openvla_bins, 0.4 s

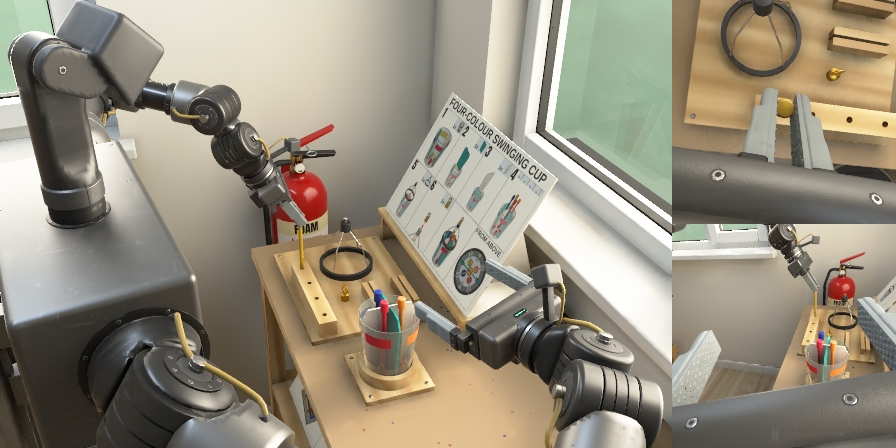R 159 85 970, -55 -36 75, 82 -42 40, 110. L -75 -13 1535, 54 64 54, 24 50 -83, 12. Base. Camera 947, -2 -85 -52

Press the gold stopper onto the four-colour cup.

128 128 128 128 128 128 255 128 104 114 128 128 128 1 128 128 128
